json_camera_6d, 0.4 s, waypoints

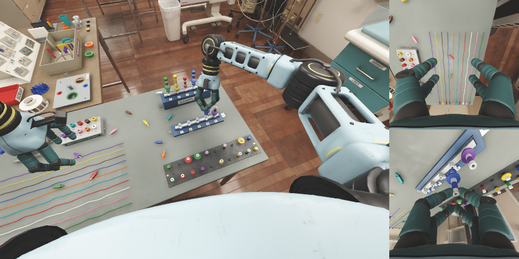R 46 -97 604, -9 81 57, 93 27 -25, 4, tips 19 -7 129, 19 13 132, -19 4 130, -19 -5 130. L -344 56 376, 0 49 87, 35 81 -46, 61, tips 18 38 131, 19 -39 131, -19 -38 131, -19 38 131. Base. Head -10 60. Camera 608, 0 -50 -87
{"right": {"position": [0.046, -0.097, 0.604], "rotation": [0.360, -0.512, 0.780, 0.929, 0.274, -0.248], "gripper": 0.004, "thumb": [0.019, -0.007, 0.129], "index": [0.019, 0.013, 0.132], "middle": [-0.019, 0.004, 0.130], "ring": [-0.019, -0.005, 0.130]}, "left": {"position": [-0.344, 0.056, 0.376], "rotation": [0.936, -0.308, 0.171, 0.352, 0.813, -0.464], "gripper": 0.061, "thumb": [0.018, 0.038, 0.131], "index": [0.019, -0.039, 0.131], "middle": [-0.019, -0.038, 0.131], "ring": [-0.019, 0.038, 0.131]}, "base": [0.000, 0.000, 0.000], "head": [-0.173, 1.050]}

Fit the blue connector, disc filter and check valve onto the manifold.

{"right": {"position": [0.045, -0.096, 0.609], "rotation": [0.372, -0.494, 0.785, 0.926, 0.254, -0.279], "gripper": 0.000, "thumb": [0.019, 0.016, 0.115], "index": [0.021, -0.030, 0.099], "middle": [-0.019, -0.030, 0.101], "ring": [-0.019, 0.030, 0.101]}, "left": {"position": [-0.344, 0.056, 0.376], "rotation": [0.936, -0.308, 0.170, 0.352, 0.813, -0.465], "gripper": 0.061, "thumb": [0.018, 0.038, 0.131], "index": [0.019, -0.038, 0.131], "middle": [-0.019, -0.039, 0.131], "ring": [-0.019, 0.038, 0.131]}, "base": [0.000, 0.000, 0.000], "head": [-0.173, 1.050]}
